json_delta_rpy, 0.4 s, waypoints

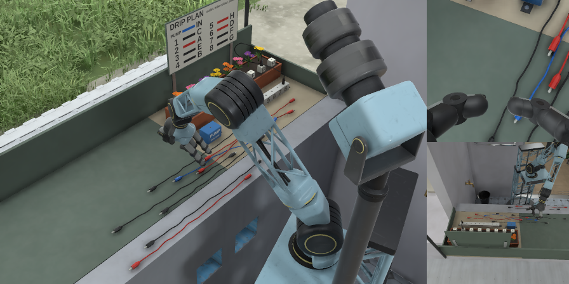R 699 -222 1047, 28 -26 -93, -96 -11 -26, 22, tips 0 -24 158, 30 123 159, 0 22 160, -30 125 156. Camera -88 957 2276, 36 -67 -65, -88 -47 0

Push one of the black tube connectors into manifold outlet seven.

{"arm": {"position": {"x": 26.8, "y": 137.7, "z": -46.7}, "rotation": {"roll": 16.8, "pitch": 11.5, "yaw": -12.9}, "thumb": {"thumb_x": 0.0, "thumb_y": 0.2, "thumb_z": 0.0}, "index": {"index_x": 0.0, "index_y": 2.7, "index_z": -2.1}, "middle": {"middle_x": 0.0, "middle_y": -0.1, "middle_z": 0.1}, "ring": {"ring_x": 0.0, "ring_y": 0.2, "ring_z": -0.3}}}
